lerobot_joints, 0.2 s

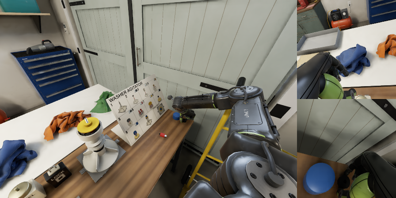R joints 91 75 -123 86 56 -75 124, 390 -600 815, 0 0 -100, -13 -99 0, 20, tips 15 22 124, 15 70 126, 6 43 74, -9 41 66, -21 39 59. L joints 104 62 -93 121 61 -80 102, 502 246 1063, 20 -28 -94, -82 -57 -1, 18, tips 15 -23 124, 15 -70 126, 6 -43 74, -10 -41 66, -22 -39 60. Torso joints 414. Base. Head -37 35. Camera 92 -54 1400, 65 -49 -58, -60 -80 0
{"right_j1.pos": 90.9, "right_j2.pos": 74.9, "right_j3.pos": -122.5, "right_j4.pos": 86.5, "right_j5.pos": 56.1, "right_j6.pos": -75.3, "right_j7.pos": 123.5, "right_grip.pos": 21, "right_thumb_x.pos": 15.0, "right_thumb_y.pos": 21.6, "right_thumb_z.pos": 124.5, "right_index_x.pos": 15.0, "right_index_y.pos": 69.9, "right_index_z.pos": 125.9, "right_middle_x.pos": 6.4, "right_middle_y.pos": 43.5, "right_middle_z.pos": 74.0, "right_ring_x.pos": -9.5, "right_ring_y.pos": 40.6, "right_ring_z.pos": 65.8, "right_little_x.pos": -21.5, "right_little_y.pos": 38.8, "right_little_z.pos": 59.5, "left_j1.pos": 104.2, "left_j2.pos": 62.4, "left_j3.pos": -92.8, "left_j4.pos": 120.7, "left_j5.pos": 61.5, "left_j6.pos": -80.2, "left_j7.pos": 101.7, "left_grip.pos": 19, "left_thumb_x.pos": 15.3, "left_thumb_y.pos": -23.3, "left_thumb_z.pos": 124.2, "left_index_x.pos": 15.0, "left_index_y.pos": -70.4, "left_index_z.pos": 125.8, "left_middle_x.pos": 6.0, "left_middle_y.pos": -43.1, "left_middle_z.pos": 74.1, "left_ring_x.pos": -10.1, "left_ring_y.pos": -40.7, "left_ring_z.pos": 65.7, "left_little_x.pos": -21.6, "left_little_y.pos": -38.7, "left_little_z.pos": 59.7, "t1.pos": 414.3, "forward.pos": 0.0, "left.pos": 0.0, "turn_left.pos": 0.0, "pan.pos": -37.2, "tilt.pos": 35.5}

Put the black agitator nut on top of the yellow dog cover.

{"right_j1.pos": 90.7, "right_j2.pos": 74.8, "right_j3.pos": -122.6, "right_j4.pos": 86.4, "right_j5.pos": 56.3, "right_j6.pos": -75.1, "right_j7.pos": 123.5, "right_grip.pos": 13, "right_thumb_x.pos": 15.0, "right_thumb_y.pos": 26.6, "right_thumb_z.pos": 124.5, "right_index_x.pos": 15.0, "right_index_y.pos": 62.9, "right_index_z.pos": 125.9, "right_middle_x.pos": 6.3, "right_middle_y.pos": 43.5, "right_middle_z.pos": 74.1, "right_ring_x.pos": -9.5, "right_ring_y.pos": 40.6, "right_ring_z.pos": 65.8, "right_little_x.pos": -21.3, "right_little_y.pos": 38.8, "right_little_z.pos": 59.6, "left_j1.pos": 104.2, "left_j2.pos": 62.3, "left_j3.pos": -92.9, "left_j4.pos": 120.6, "left_j5.pos": 61.5, "left_j6.pos": -80.2, "left_j7.pos": 101.7, "left_grip.pos": 19, "left_thumb_x.pos": 15.3, "left_thumb_y.pos": -23.4, "left_thumb_z.pos": 124.2, "left_index_x.pos": 14.7, "left_index_y.pos": -70.1, "left_index_z.pos": 125.7, "left_middle_x.pos": 5.8, "left_middle_y.pos": -43.5, "left_middle_z.pos": 73.8, "left_ring_x.pos": -10.1, "left_ring_y.pos": -40.8, "left_ring_z.pos": 65.8, "left_little_x.pos": -21.4, "left_little_y.pos": -38.6, "left_little_z.pos": 59.6, "t1.pos": 414.2, "forward.pos": 0.0, "left.pos": 0.0, "turn_left.pos": 0.0, "pan.pos": -37.2, "tilt.pos": 35.4}
